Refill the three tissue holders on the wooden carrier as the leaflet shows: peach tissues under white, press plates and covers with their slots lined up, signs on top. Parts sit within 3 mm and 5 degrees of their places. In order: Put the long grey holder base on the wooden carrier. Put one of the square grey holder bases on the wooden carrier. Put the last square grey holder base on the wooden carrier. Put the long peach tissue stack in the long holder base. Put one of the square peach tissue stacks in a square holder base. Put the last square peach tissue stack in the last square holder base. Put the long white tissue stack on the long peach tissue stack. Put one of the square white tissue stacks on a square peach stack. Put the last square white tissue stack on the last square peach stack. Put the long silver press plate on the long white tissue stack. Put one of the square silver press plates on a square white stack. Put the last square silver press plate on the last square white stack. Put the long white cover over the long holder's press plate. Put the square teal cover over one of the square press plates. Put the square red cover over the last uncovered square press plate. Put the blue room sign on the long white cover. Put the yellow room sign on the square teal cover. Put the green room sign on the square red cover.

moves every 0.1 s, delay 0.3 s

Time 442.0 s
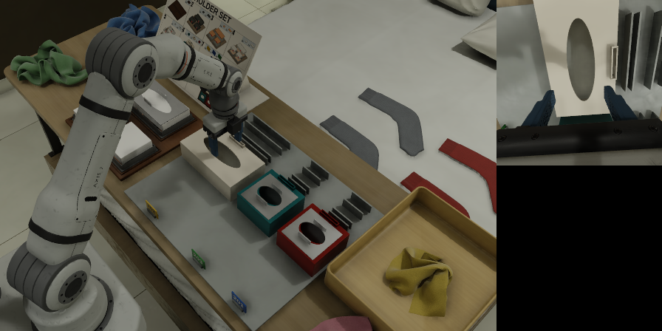C549 R491752482500600500575500566072e450633424

R537496459
R534499463
R524505473
R514510484
R505509494
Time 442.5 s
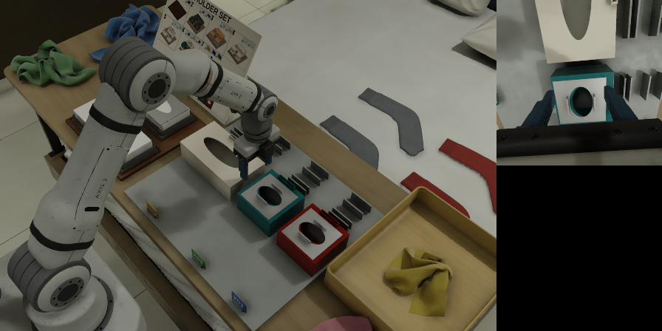C549 R510750460500600500575500566072e458630412

hold
hold
R500499500
hold
R500503500
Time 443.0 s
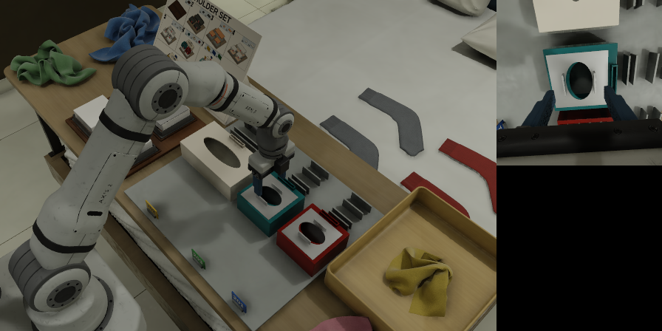C549 R517753452500600500575500566072e463631409

R500510500
R500517500
R500519500
R500518499
R499515499
R499512500
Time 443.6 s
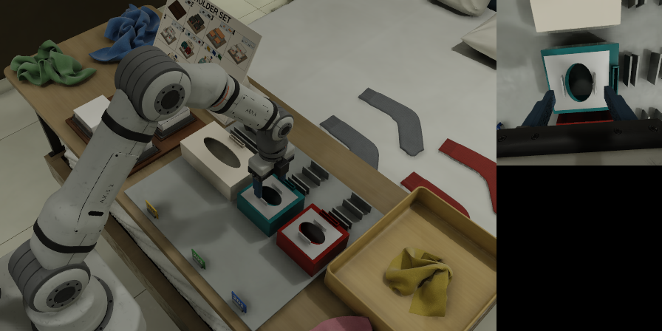C549 R517757452500600500575500566072e464633410

R500508500
R500504500
hold
hold
R500500500500500500473
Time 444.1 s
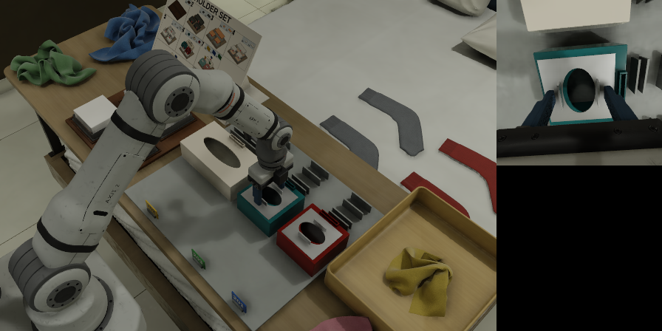C549 R517764452500600500575500566072e467636413

hold
hold
hold
hold
hold
hold
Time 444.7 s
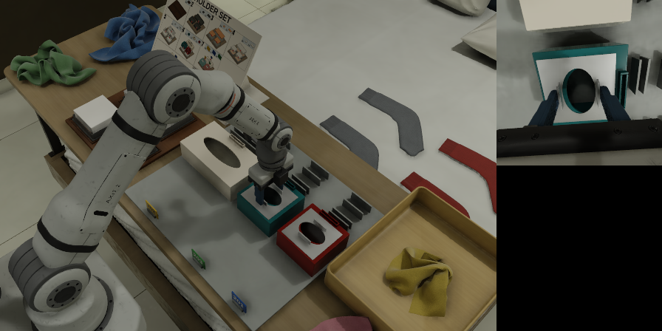C549 R517764452500600500575500566058e467637413

hold
R499490500
R495481503
R481478512
R466484521
R456492529
R452498531
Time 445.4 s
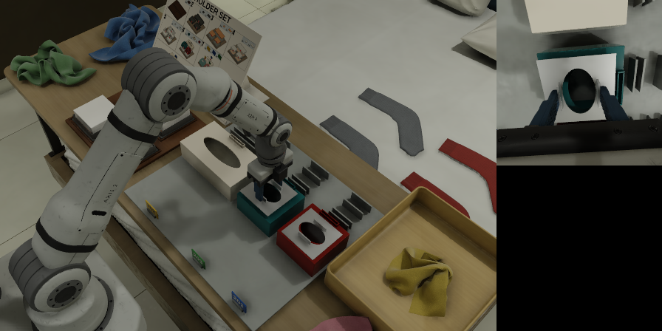C549 R515759453500600500575500566057e465635412

R451501532
R451501532500500500500
R450501531
R450501531
R450501531
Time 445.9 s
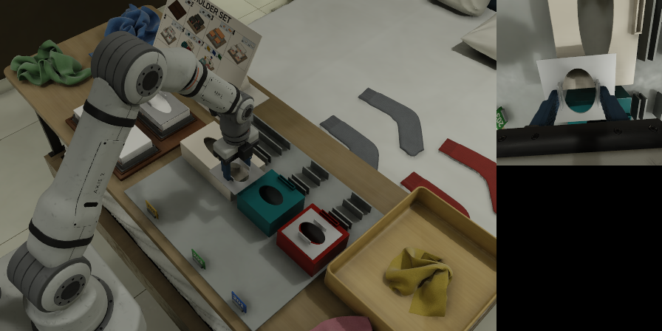C549 R493757468501600499575500566057e453631418

R451502532
R451502532
R451501532
R451501531
R451501531
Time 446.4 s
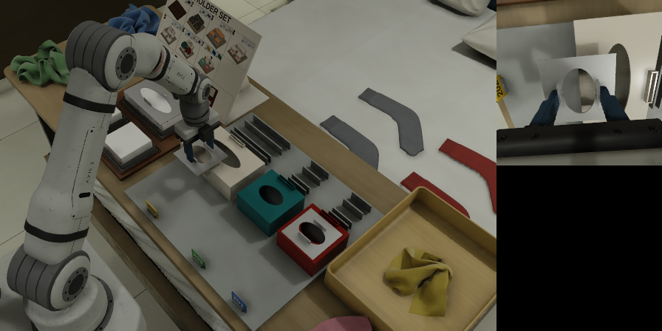C549 R469758485501600499575500566057e441631426

R451502531
R450501532
R450501532
R451501532
R451502531
